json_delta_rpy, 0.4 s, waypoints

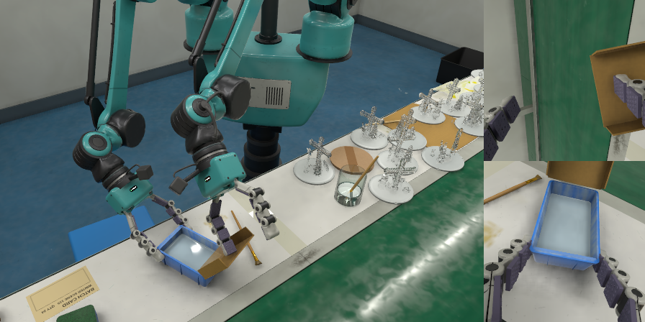R 683 -126 35, 33 72 -62, 91 -41 0, 77. L 769 55 155, 61 52 -60, -26 -59 -77, 116. Camera 1197 103 679, -78 -12 -62, -16 99 1

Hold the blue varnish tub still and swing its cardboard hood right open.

{"right": {"position": {"x": -0.3, "y": -1.6, "z": 1.1}, "grip": 1.00}, "left": {"position": {"x": -19.9, "y": -17.0, "z": 32.4}}}
